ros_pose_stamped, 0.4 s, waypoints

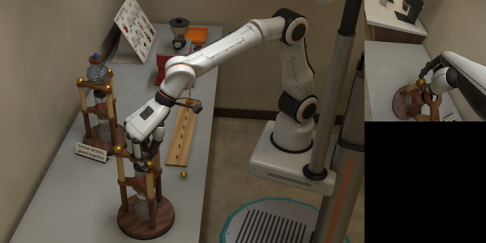R 415 551 330, 1 0 -100, 54 84 1, 0, tips 6 52 176, 38 82 179, 9 63 99, -14 59 88, -31 58 79. Base. Camera -102 1466 1244, 32 -74 -59, -92 -40 -1
pose: {position: {x: 0.4152, y: 0.5514, z: 0.3304}, orientation: {x: 0.283, y: 0.959, z: 0.002, w: 0.003}}
gripper: {position: 0.0000}
thumb: {thumb_x: 0.0059, thumb_y: 0.0525, thumb_z: 0.1763}
index: {index_x: 0.0376, index_y: 0.0821, index_z: 0.1789}
middle: {middle_x: 0.0095, middle_y: 0.0630, middle_z: 0.0989}
ring: {ring_x: -0.0140, ring_y: 0.0595, ring_z: 0.0879}
little: {little_x: -0.0306, little_y: 0.0584, little_z: 0.0787}
base: {forward: 0.0000, left: 0.0000, turn_left: 0.000}

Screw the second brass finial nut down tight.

pose: {position: {x: 0.4151, y: 0.5508, z: 0.3298}, orientation: {x: 0.283, y: 0.959, z: 0.001, w: 0.003}}
thumb: {thumb_x: 0.0200, thumb_y: 0.0562, thumb_z: 0.1741}
index: {index_x: 0.0280, index_y: 0.0757, index_z: 0.1748}
middle: {middle_x: 0.0094, middle_y: 0.0629, middle_z: 0.0989}
ring: {ring_x: -0.0141, ring_y: 0.0595, ring_z: 0.0882}
little: {little_x: -0.0301, little_y: 0.0584, little_z: 0.0787}
base: {forward: 0.0000, left: 0.0001, turn_left: 0.000}
